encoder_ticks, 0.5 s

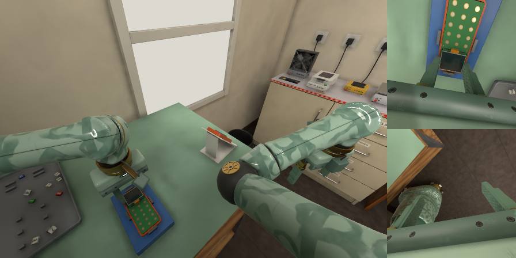R joints 73 -21 67 120 50 149 29, 402 -424 47, 0 0 -100, 2 -100 0, 110. L joints 100 32 -92 113 119 -106 143, 457 101 55, 0 0 -100, -48 88 0, 43. Torso joints 219. Base. Camera 203 -18 462, 75 -17 -63, -21 -98 0
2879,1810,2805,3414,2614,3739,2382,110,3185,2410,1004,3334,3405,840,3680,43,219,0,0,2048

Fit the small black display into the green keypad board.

2879,1810,2805,3414,2614,3739,2381,110,3172,2411,1002,3326,3402,846,3668,33,219,0,0,2048
